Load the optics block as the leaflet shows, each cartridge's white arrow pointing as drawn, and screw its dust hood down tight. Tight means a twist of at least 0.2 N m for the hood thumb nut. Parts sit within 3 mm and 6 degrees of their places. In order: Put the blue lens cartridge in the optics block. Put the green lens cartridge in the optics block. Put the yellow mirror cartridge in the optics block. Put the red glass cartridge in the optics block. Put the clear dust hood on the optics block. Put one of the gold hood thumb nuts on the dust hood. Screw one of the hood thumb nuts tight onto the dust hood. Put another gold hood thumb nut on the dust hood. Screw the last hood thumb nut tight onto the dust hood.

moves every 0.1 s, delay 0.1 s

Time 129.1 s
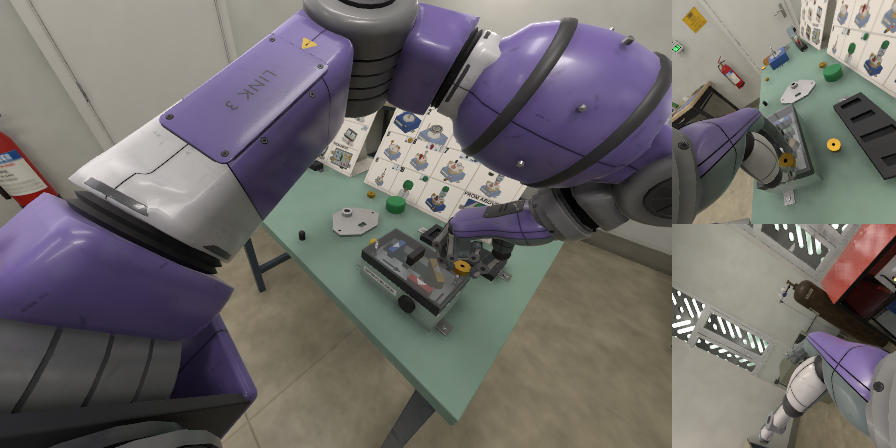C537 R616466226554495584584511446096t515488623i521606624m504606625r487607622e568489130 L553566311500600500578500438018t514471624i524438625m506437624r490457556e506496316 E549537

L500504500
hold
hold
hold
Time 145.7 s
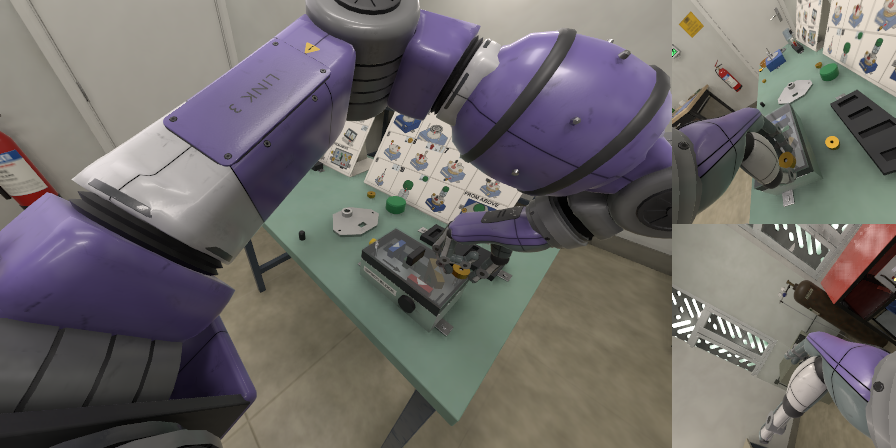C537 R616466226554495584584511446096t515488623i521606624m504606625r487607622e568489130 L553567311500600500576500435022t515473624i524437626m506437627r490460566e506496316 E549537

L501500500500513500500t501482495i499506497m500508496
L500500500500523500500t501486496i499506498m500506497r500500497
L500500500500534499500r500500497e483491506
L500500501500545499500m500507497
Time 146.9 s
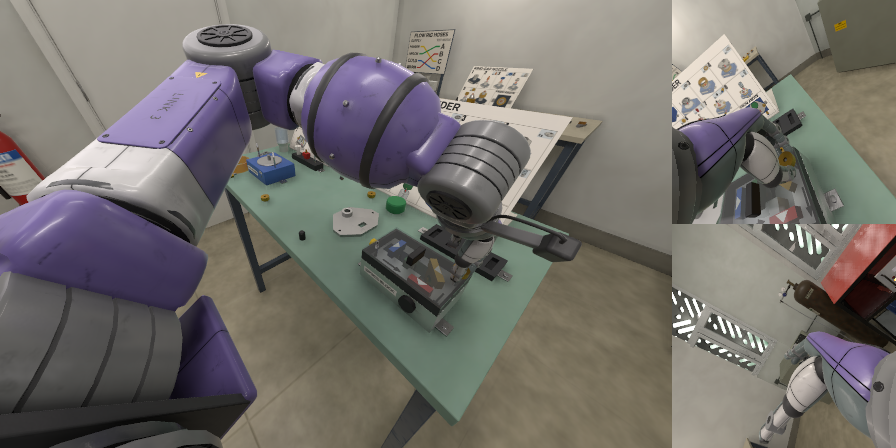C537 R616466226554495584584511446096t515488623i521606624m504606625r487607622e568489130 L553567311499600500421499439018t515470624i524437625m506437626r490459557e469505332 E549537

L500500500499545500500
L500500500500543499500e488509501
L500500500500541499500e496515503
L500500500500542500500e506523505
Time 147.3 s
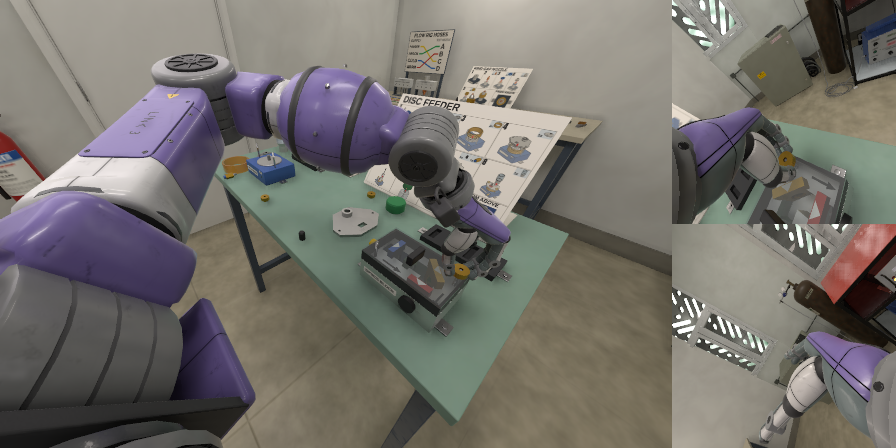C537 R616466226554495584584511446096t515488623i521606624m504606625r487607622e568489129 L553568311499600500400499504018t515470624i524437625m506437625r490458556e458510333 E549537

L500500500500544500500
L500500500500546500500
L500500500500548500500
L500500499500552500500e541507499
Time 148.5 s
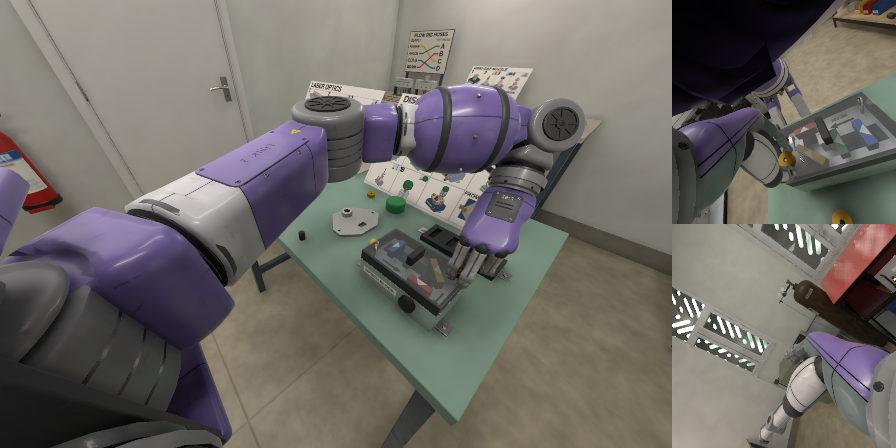C537 R616466226554495584584511446096t515488623i521606624m504606625r487607622e568489130 L553568311500600499567501574018t516470624i524437625m506438625r490458556e501519326 E549537

L499500501502547500500e516473483
L499500501501537500500
L500500501501522500500
hold
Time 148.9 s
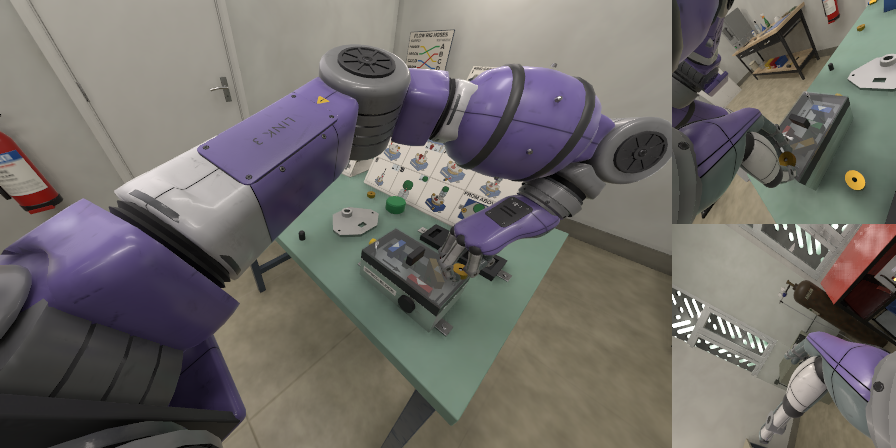C537 R616466226554495584584511446096t515488623i521606624m504606625r487607622e568489130 L553568311500600499598500520018t516470624i524437625m506438625r490457556e508509320 E549537

Lt498485496i499507498m500506498
L500500500501500500500t498488497i499506499m500505499
Lt498490498i499505499m500504499
Lt500496499i499502499m500502499
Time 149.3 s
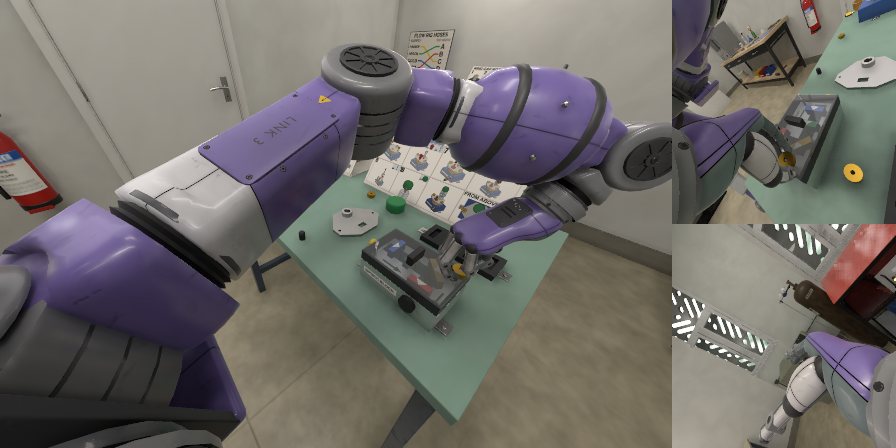C537 R616466226554495584584511446096t515488623i521606624m504606625r487607622e568489130 L553568311500600500600500508019t515470624i524437625m506437625r490457556e509509319 E549537

L500499500500499500500t501500500i500500499m500500499
L500499500500498500500t501501500i500499500m500499500
L500500500500496500500t500501500i500498500m500499500
L500500501500485500500t500502500i500498500m500498500e498499501
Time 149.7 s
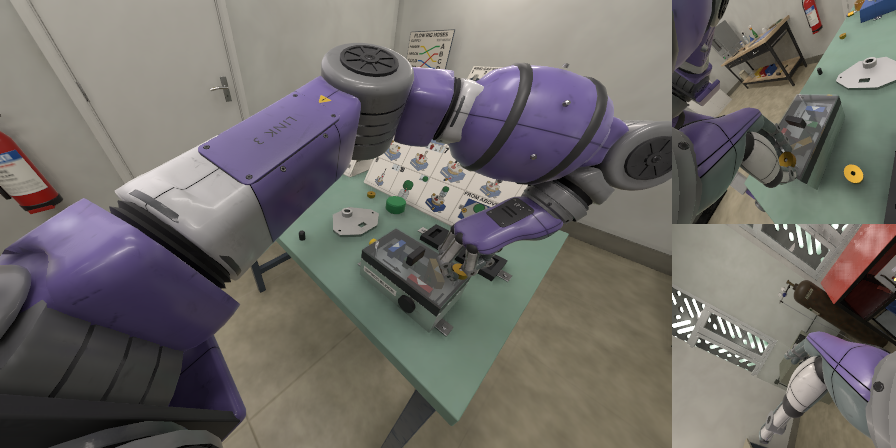C537 R616466226554495584584511446096t515488623i521606624m504606625r487607622e568489130 L553567311500600500600500509022t516472625i524436625m506436625r490457556e509509319 E549537

L500500501501472500500t500505500i500495500m500494500r500501501
L499500500501460500500t500506499i500495500m500494499r500502505
L499500500500451500500t499503499r500501505e481504513
L500500501499446499500t499501500m500498500r500501505
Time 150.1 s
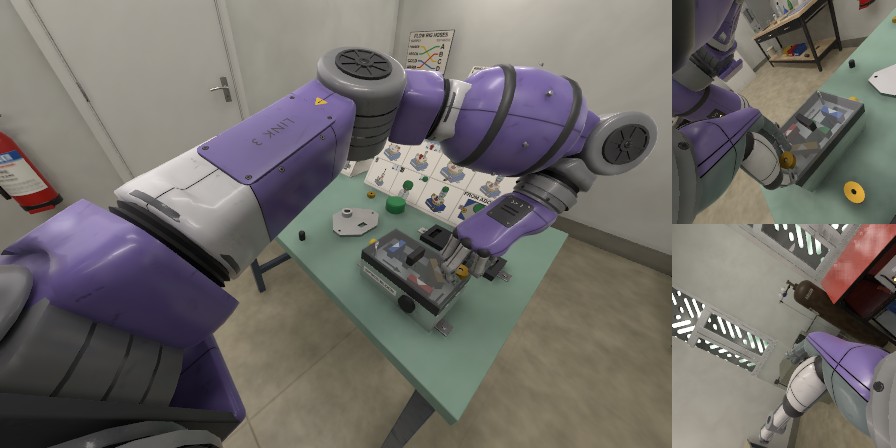C537 R616466226554495584584511446096t515488623i521606624m504606625r487607622e568489130 L553568311500600501589500546031t516476625i524431625m506431625r490458558e507510321 E549537

L500500501499446499500r500501505e466498517
L499500500499444500500r500501504
L499499500500444500500r500501503
L500500500500445499500
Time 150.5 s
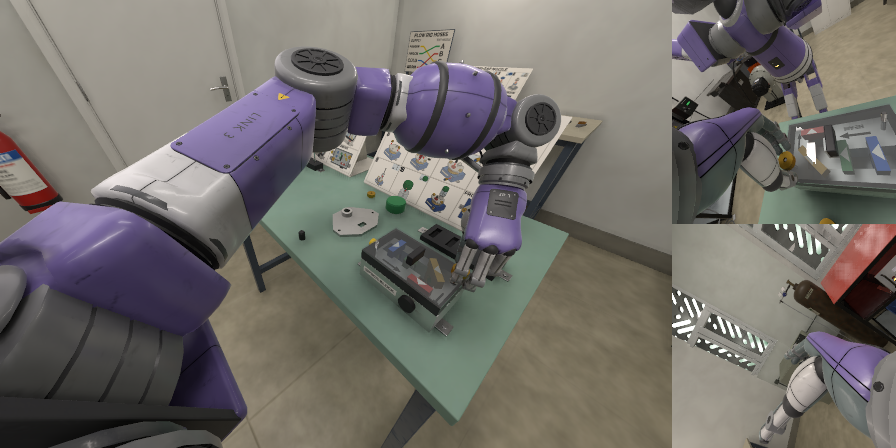C537 R616466226554495584584511446096t515488623i521606624m504606625r487607622e568489130 L553567311499600500526500596034t515478625i524429625m506429625r490459564e493509328 E549537

L500500500500444499500
L499500500500444499500e448501508
L499499500500447499500
L500499500499452498500
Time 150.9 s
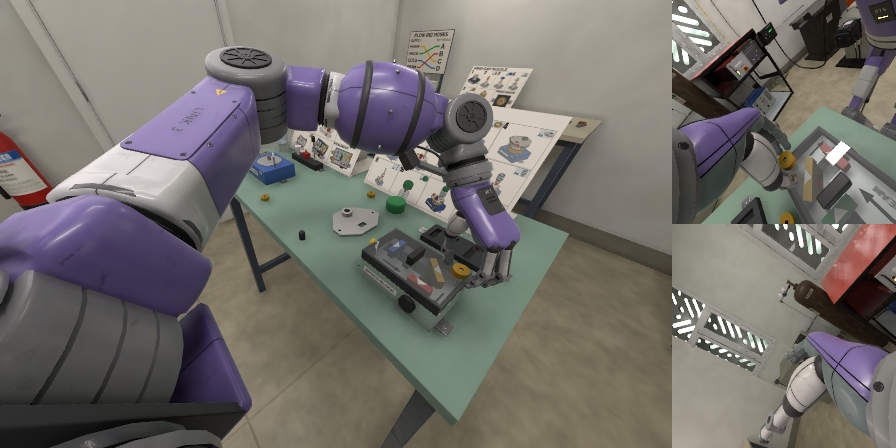C537 R616466226554495584584511446096t515488623i521606624m504606625r487607622e568489130 L553568311499600501446498584034t515477625i524429625m506429625r490460566e471509333 E549537

L500500499500460499500e477481494
L500500499500463499500e483483494
L499499499500465499500e489491496
L499500499500465500500e494498499
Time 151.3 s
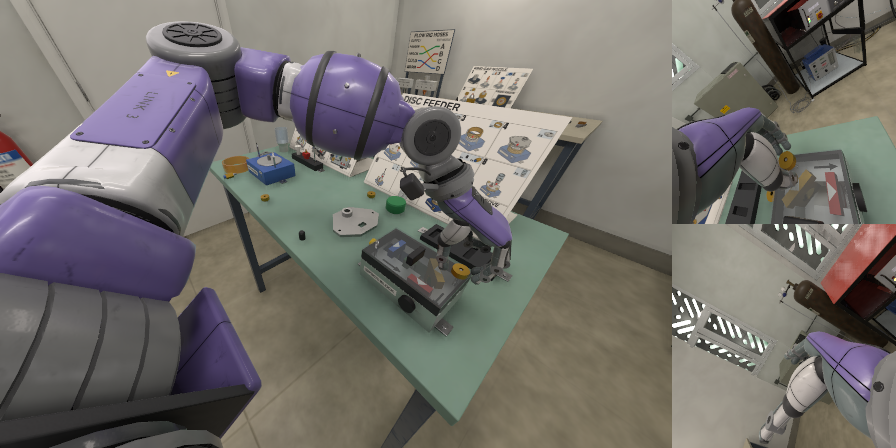C537 R616466226554495584584511446096t515488623i521606624m504606625r487607622e568489130 L553568311499600500406499534034t515477625i524429625m506429625r490460566e460503331 E549537

L500500499500466500500e500503501
L501500499500462500500e507511504
L501500500500458500500e516513505
L501500501500454499500
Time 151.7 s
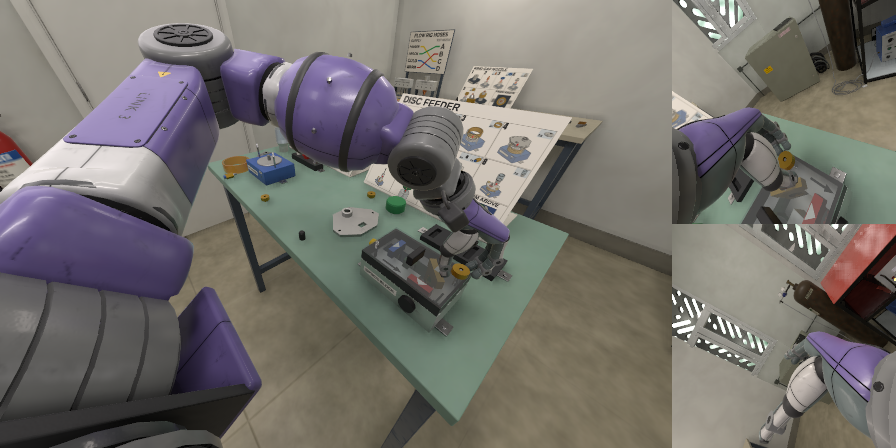C537 R616466226554495584584511446096t515488623i521606624m504606625r487607622e568489130 L553568311499600500402499480034t515477625i524429625m506429625r490460566e460504332 E549537

L501500500501449500500
L501500500501445500500e552483490
L501500500501445500500
L500500500500445501500e553490483
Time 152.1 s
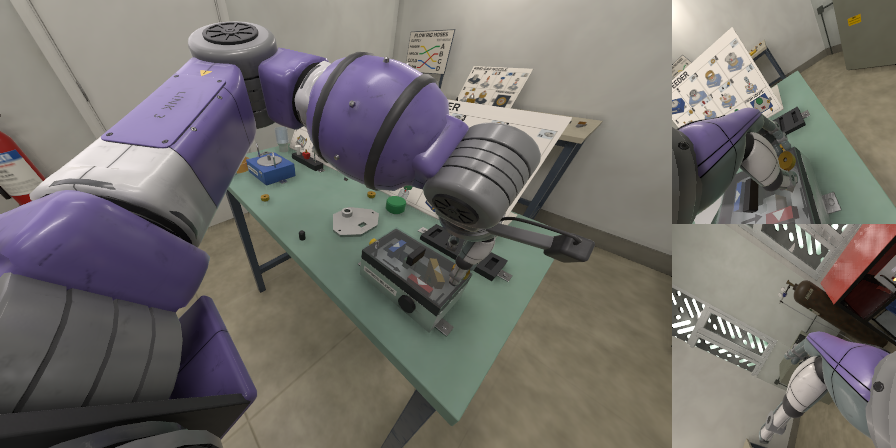C537 R616466226554495584584511446096t515488623i521606624m504606625r487607622e568489130 L553568311500600499442500419034t515477625i524429625m506429625r490460566e476502330 E549537

L500500500500445501500e550488478
L500500499500444501500
L500500499500444502500e539498480
L499501499500447502500e531494480
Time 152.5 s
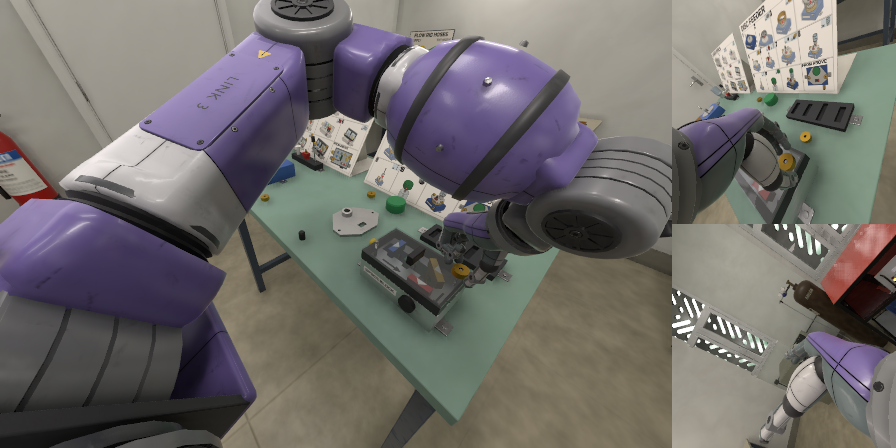C537 R616466226554495584584511446096t515488623i521606624m504606625r487607622e568489130 L553567311501600500520500402034t515477625i524429625m506429625r490460566e496499323 E549537

L500500499500456501500e524488479
L500499499500470500500
L500499500500484500500e507498494
hold
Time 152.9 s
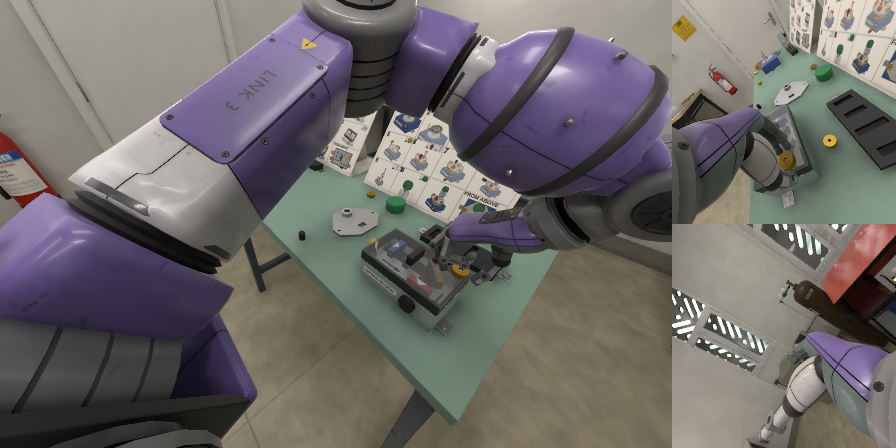C537 R616466226554495584584511446096t515488623i521606624m504606625r487607622e568489130 L553567311500600500575500434034t515477625i524429625m506429625r490460566e506496316 E549537

hold
hold
L501500500500501500500t500494500i500504500m500505500
L501501500i500505500
